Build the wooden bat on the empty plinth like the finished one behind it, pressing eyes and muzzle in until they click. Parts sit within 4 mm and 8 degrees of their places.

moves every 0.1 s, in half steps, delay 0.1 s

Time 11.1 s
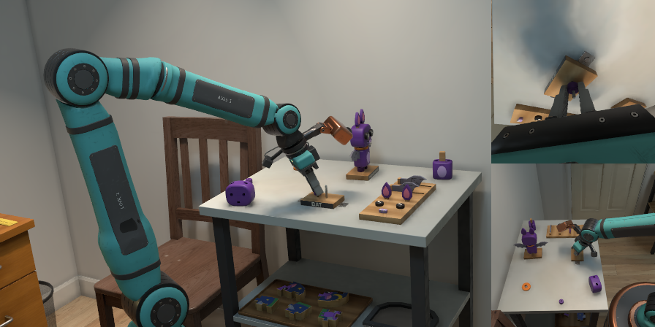C516 R538651680536593509478499598020

hold
hold
hold
R499500498500500500510
R499500498500500500506
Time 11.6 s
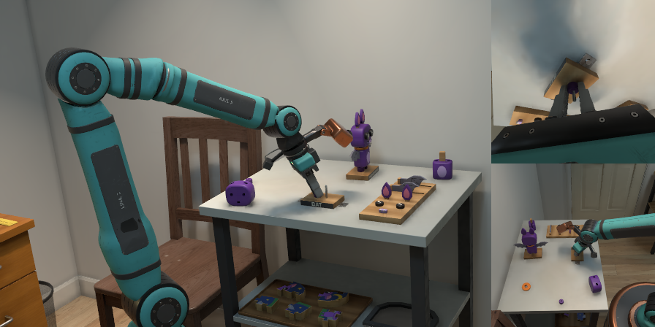C516 R538653680536593508478500598020

hold
hold
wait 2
R494484499
R487468499
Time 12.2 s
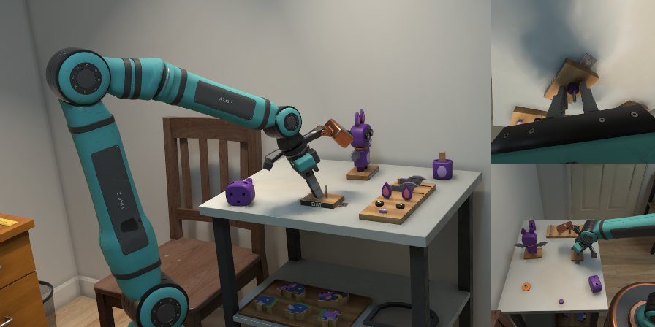C516 R538653680536593508478500598026

R467444505502498499500
R448428515502496499500
R425430539501488497500
R410444564501478497500
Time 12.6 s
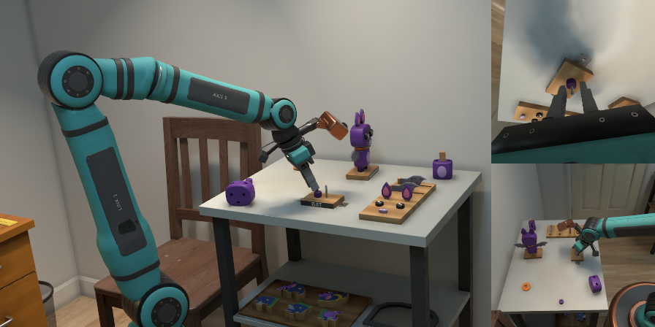C516 R534646681536593509477500597026

R401466586501470497500
R398480596502466496508
R399492602502462496500
R400500604502462496500
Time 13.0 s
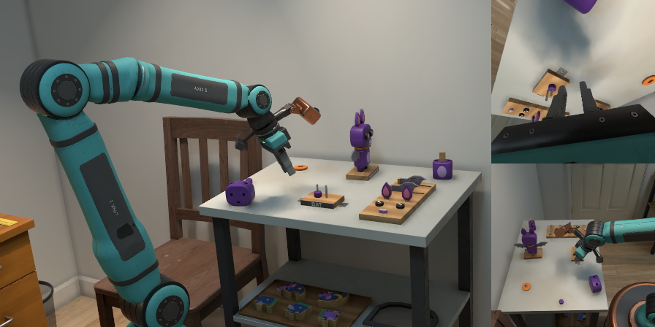C516 R518638693537592514463501593026

R403508604503462498500
R405516607505462497500
R410524607506462498500
R414534606503464498500
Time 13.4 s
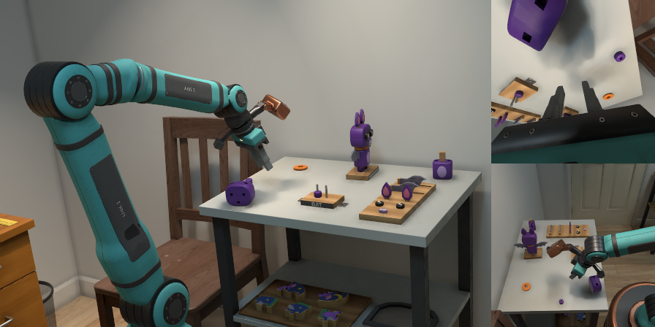C516 R502639711535591523444501583034

R431542595504472499500
R450546581503480501500
R474544555503488501500
R490536535
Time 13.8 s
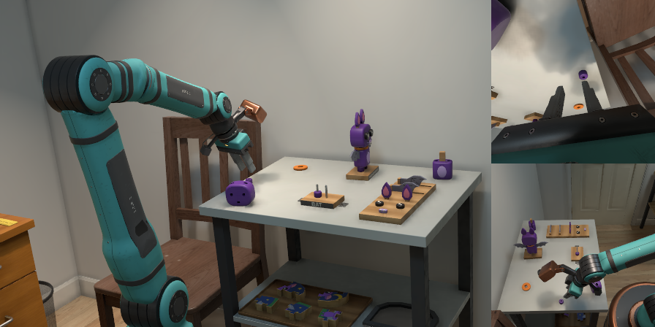C516 R489645728532590530430501572034

R497522517
hold
R500502500
hold
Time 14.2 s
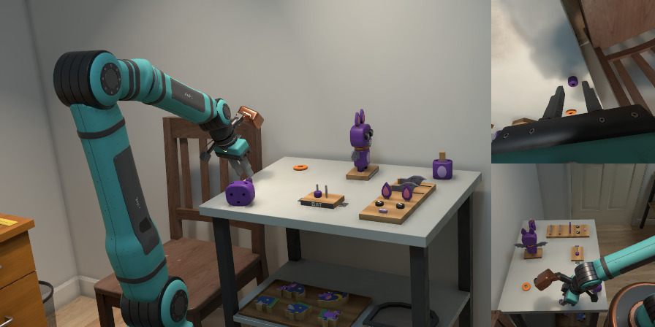C516 R488650733531590531428501570034

hold
R502506503
R506514506
R508524509
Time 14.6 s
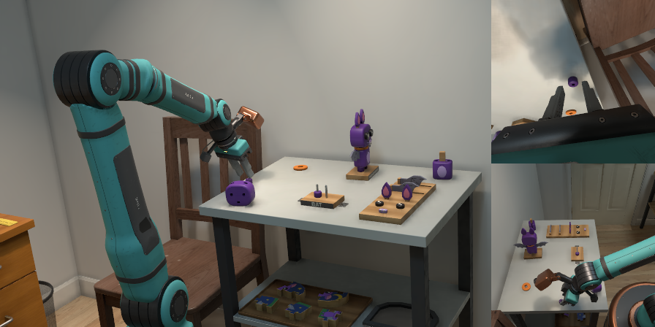C516 R488651733531590531428500570034

R510528508
R507524507
R506518506
hold
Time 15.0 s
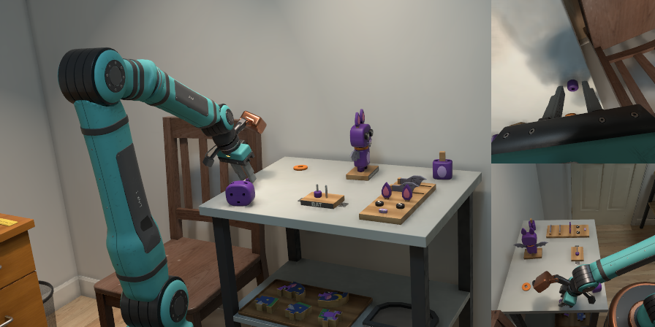C516 R490655735531590531428500570034

hold
R499498498
R499498498500500500466
hold
